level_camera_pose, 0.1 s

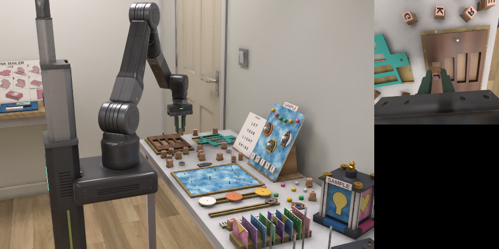R -36 574 1872, 0 100 -1, -94 0 -35, 19. Base. Camera 653, 0 28 96, 100 1 0
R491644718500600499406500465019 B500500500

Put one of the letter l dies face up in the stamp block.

R491644718500600500406500465000
